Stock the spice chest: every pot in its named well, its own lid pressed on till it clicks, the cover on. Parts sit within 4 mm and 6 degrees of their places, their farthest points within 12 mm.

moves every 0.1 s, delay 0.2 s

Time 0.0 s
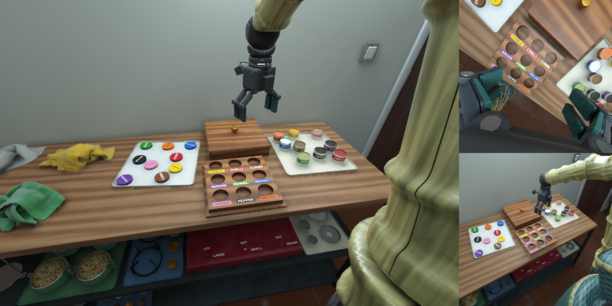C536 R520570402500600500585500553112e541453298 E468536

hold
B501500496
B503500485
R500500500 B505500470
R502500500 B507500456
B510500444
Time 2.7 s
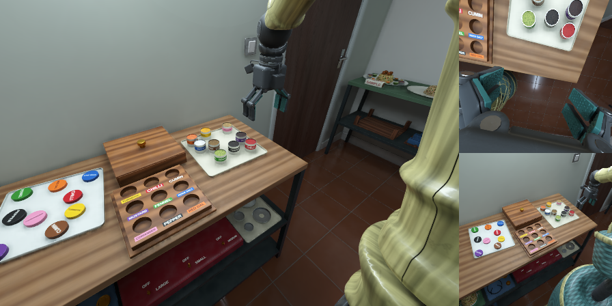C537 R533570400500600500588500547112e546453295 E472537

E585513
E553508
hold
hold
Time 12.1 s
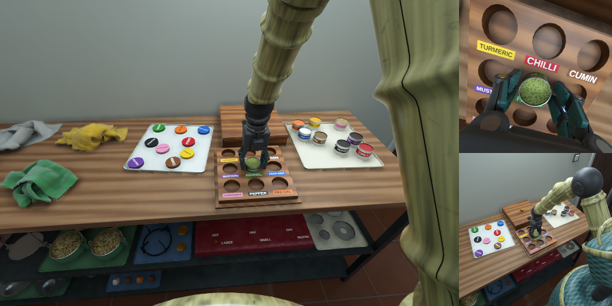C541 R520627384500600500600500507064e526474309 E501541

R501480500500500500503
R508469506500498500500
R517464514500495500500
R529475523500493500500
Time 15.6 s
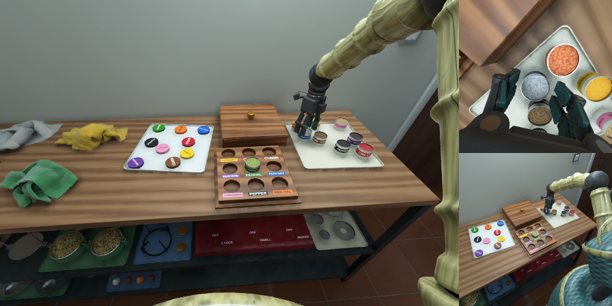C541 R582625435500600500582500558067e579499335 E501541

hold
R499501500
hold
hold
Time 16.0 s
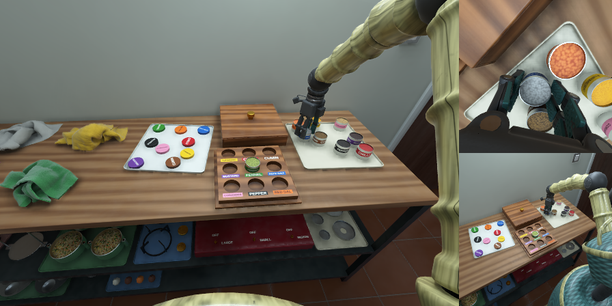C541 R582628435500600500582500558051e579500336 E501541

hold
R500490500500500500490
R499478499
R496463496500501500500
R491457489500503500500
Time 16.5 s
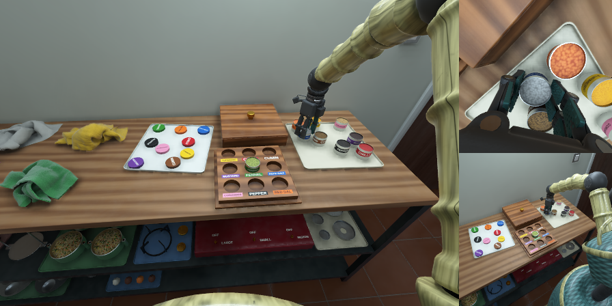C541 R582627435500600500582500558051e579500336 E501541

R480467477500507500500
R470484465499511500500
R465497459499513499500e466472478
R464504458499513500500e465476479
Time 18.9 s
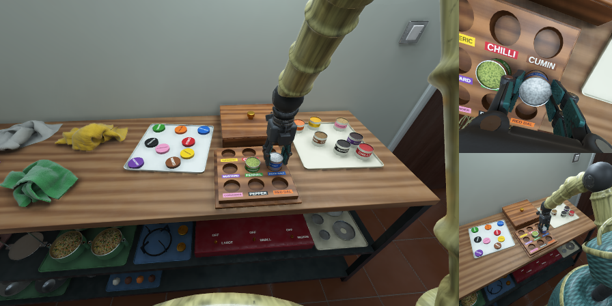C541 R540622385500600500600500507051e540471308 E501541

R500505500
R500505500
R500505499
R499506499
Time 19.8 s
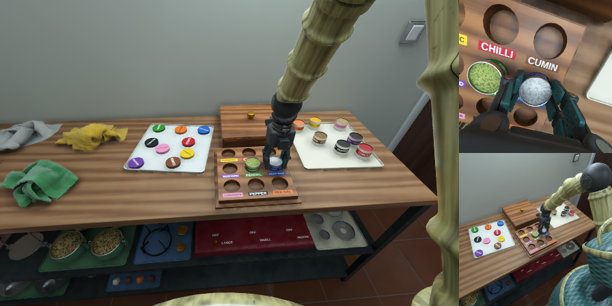C541 R540627385500600500600500507051e540473312 E501541

hold
hold
hold
R500500500500500500513
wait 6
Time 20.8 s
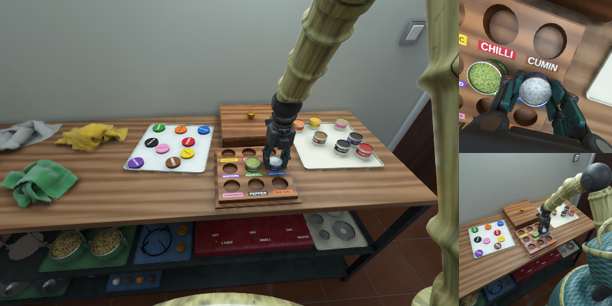C541 R540626385500600500600500507051e540473311 E501541

hold
R500496500
R500488500
R502478501500500500503
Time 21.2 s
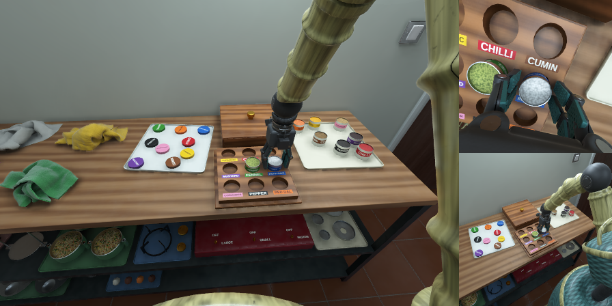C541 R540626385500600500600500507064e540473311 E501541

R507468505
R516467512
R528479521
R536492527
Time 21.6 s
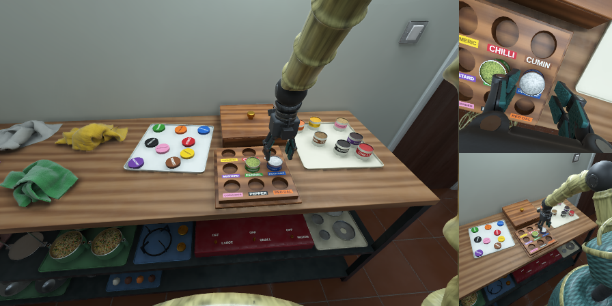C541 R543615387500600500600500507067e542469306 E501541

R540501530
R540504530
R540504530
R540504530
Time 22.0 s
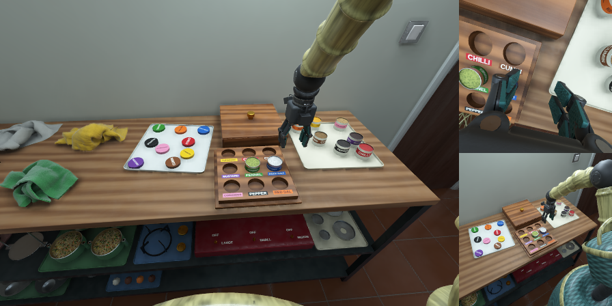C541 R559612399500600500600500507067e551471310 E501541

R540504530
R540504529
R539504529
R538505529
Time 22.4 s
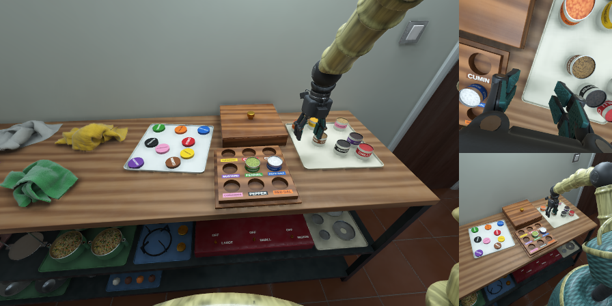C541 R577614412500600499600500507067e563479319 E501541

R536506527
R529508522
R517511513
R507511506
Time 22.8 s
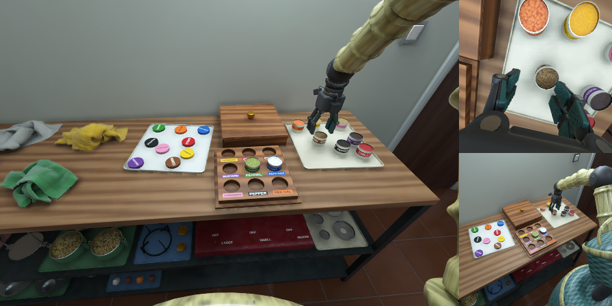C541 R593616424500600499600500507067e573488327 E501541

hold
hold
hold
R500500500
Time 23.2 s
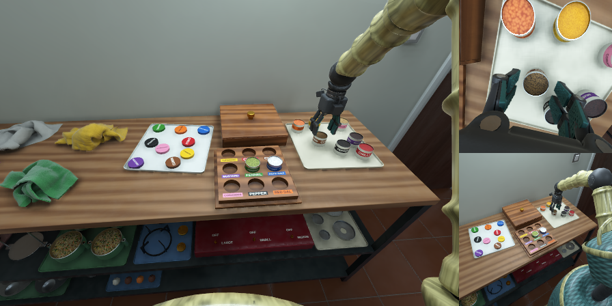C541 R597620427500600500600500507067e577492330 E501541

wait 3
R500500499
hold
R500500500
hold
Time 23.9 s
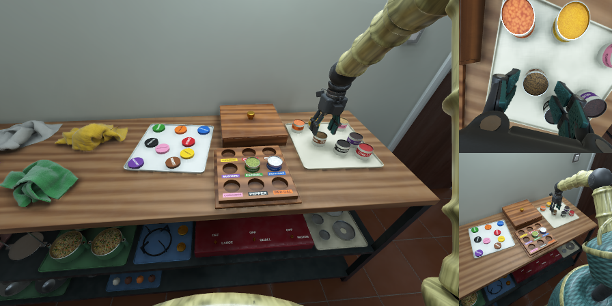C541 R597620427500600500600500507067e577492330 E501541

hold
R500505500
R500512500
R500516501
R500515501
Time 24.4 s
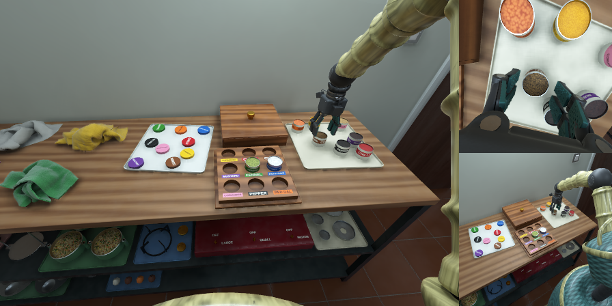C541 R597622427500600500600500507067e577493331 E501541

R499511500
R499506499500500500477
R499502499
R500501500
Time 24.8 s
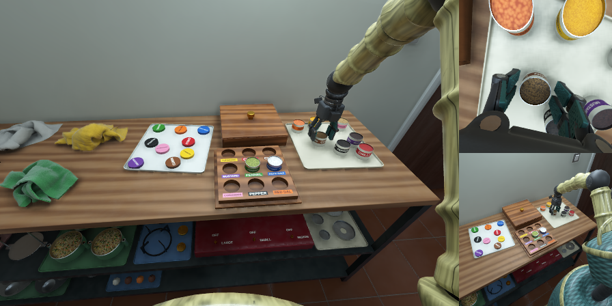C541 R597628427500600500600500507067e577496333 E501541

hold
hold
R496492499
R491483497
R480476492500500500490
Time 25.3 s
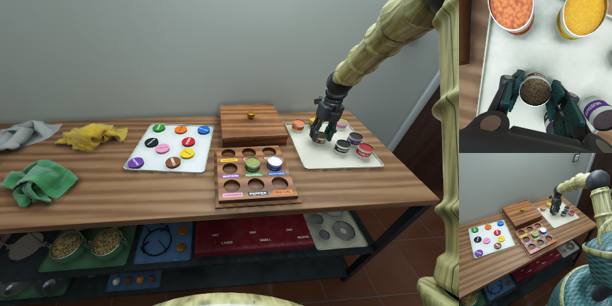C541 R597628427500600500600500507052e578496334 E501541

R468475487
R460477486
R455481484
R454485483
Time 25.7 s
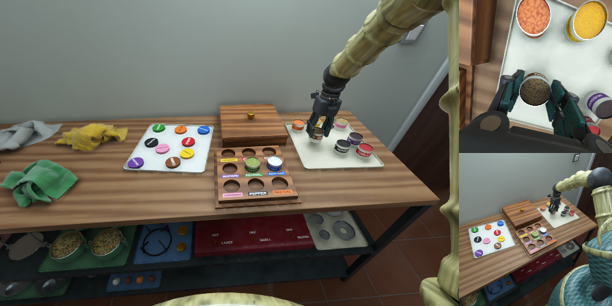C541 R589619424500600500600500507052e572489328 E501541

R454487483
R453488483e468485485
R452489482
R452494482
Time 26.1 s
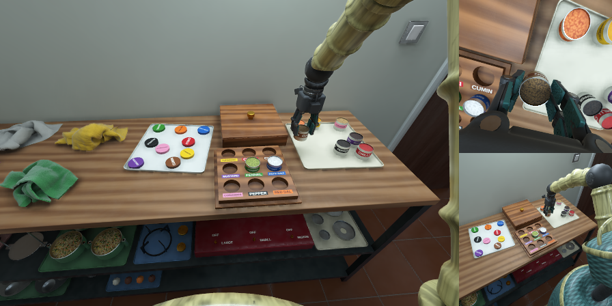C541 R569612417500600500600500507052e559481322 E501541

R454500483
R461513486
R471522490
R483524494
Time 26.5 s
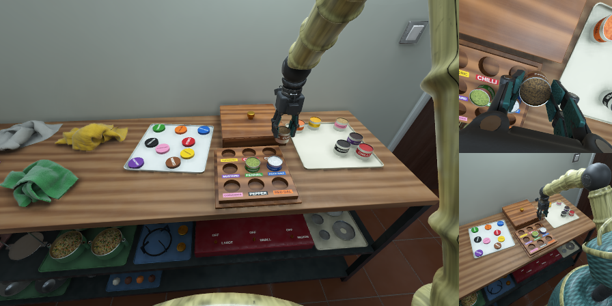C541 R548610409500600500600500507052e545476316 E501541

R494518498
R499509499
hold
hold
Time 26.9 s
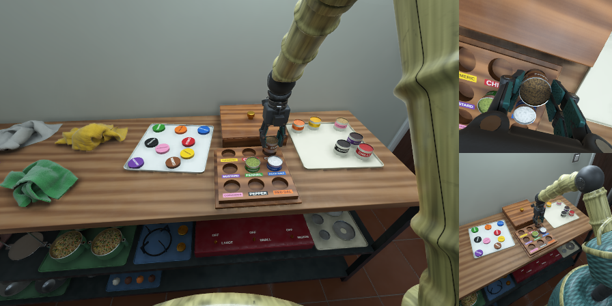C541 R539619406500600500600500507051e540479318 E501541

hold
R500500500
R500501500
R499503499
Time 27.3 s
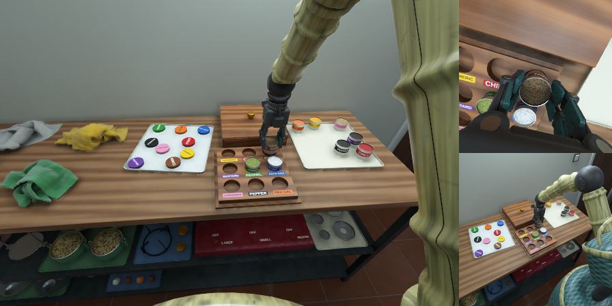C541 R539620406500600500600500507051e540479319 E501541

R499504499
R500505500
R500505500
R500506500
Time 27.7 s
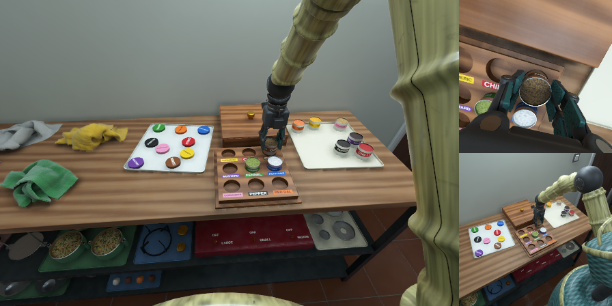C541 R539621406500600500600500507051e540479319 E501541

R500506500
R500505500
R500505500
R500505499
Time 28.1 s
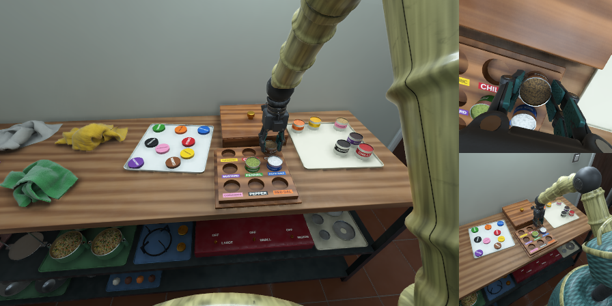C541 R539624406500600500600500507051e540481321 E501541

R500505499
R499504500
R499503500
R500500500
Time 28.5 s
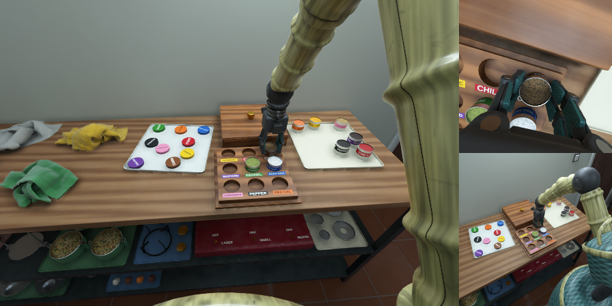C541 R539627406500600500600500507052e540482322 E501541

hold
hold
hold
hold
hold
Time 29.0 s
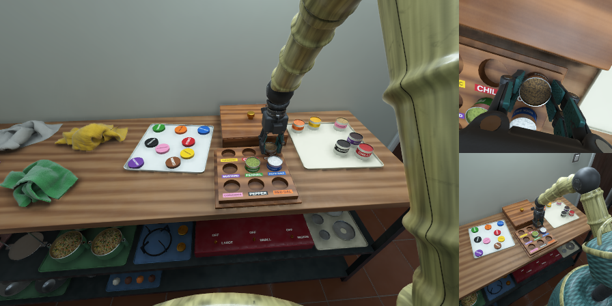C541 R539627406500600500600500507052e541482322 E501541

R499500500500500500512
hold
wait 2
R500499500
R500493500
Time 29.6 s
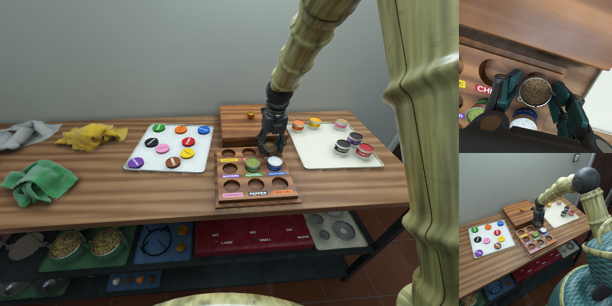C541 R539627406500600500600500507064e540482322 E501541

R500484500500500500503
R504473504
R509465510
R518471521
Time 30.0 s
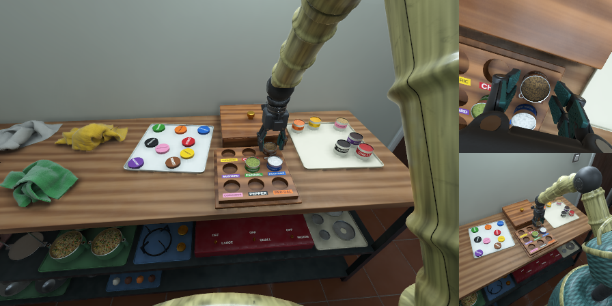C541 R539622406500600500600500507067e541480320 E501541

R528485532
R533498538
R534504539
R534505538
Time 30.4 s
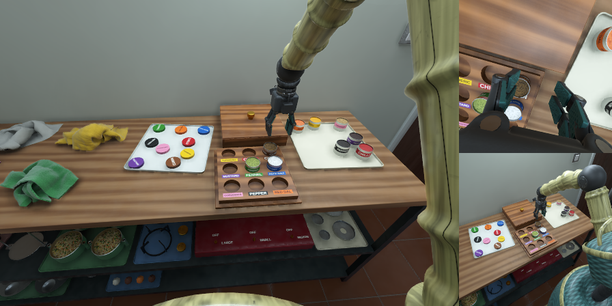C541 R549612417500600500600500507067e546480320 E501541

R534505537
R534506538
R534507538
R531508536
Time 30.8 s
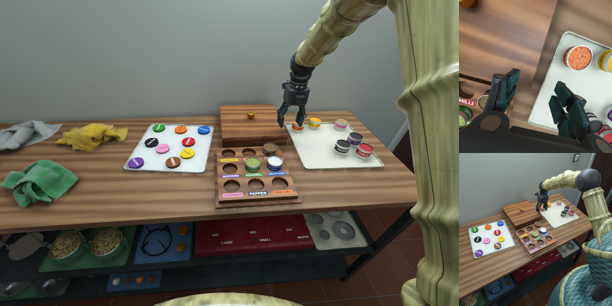C541 R564614434499600499600501507067e556490331 E501541

R528509533
R522510526
R514511516
R506507507
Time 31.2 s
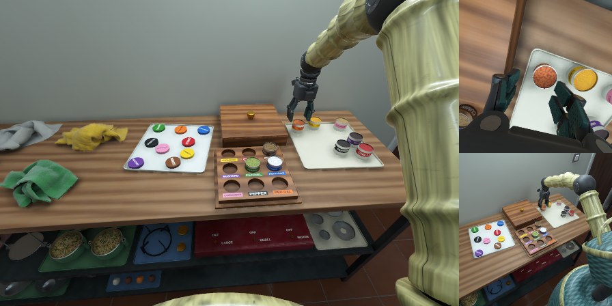C541 R577617449499600499600501507067e564504341 E501541

R501502502501500499500
hold
hold
R499507499
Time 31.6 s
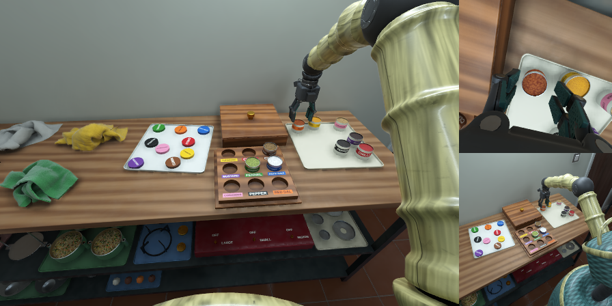C541 R580620452500600500600500507067e567509344 E501541

R499515499
R499517499
R499515500
R500510500
